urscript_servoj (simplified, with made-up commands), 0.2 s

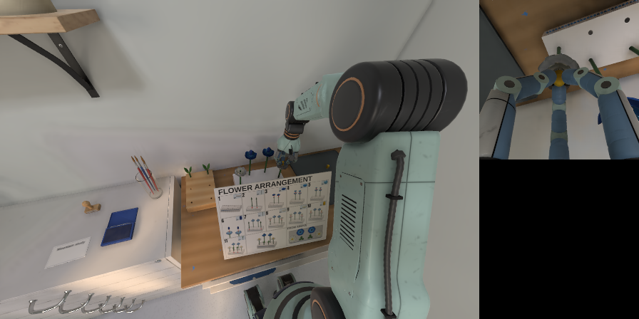R joints 17 23 97 4 52 -57, 473 -147 972, 1 0 -100, 80 61 1, 9, tips 0 -12 146, 11 6 147, -11 6 146. Torso joints 259. Base. Camera 50 187 1509, 66 -20 -72, -28 -96 0
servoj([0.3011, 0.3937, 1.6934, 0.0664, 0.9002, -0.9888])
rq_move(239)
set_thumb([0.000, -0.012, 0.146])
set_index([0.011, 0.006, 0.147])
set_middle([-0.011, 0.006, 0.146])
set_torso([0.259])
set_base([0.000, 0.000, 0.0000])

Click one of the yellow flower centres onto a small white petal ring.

servoj([0.3012, 0.3918, 1.6924, 0.0661, 0.9031, -0.9886])
rq_move(233)
set_thumb([0.000, -0.015, 0.146])
set_index([0.013, 0.008, 0.147])
set_middle([-0.013, 0.008, 0.146])
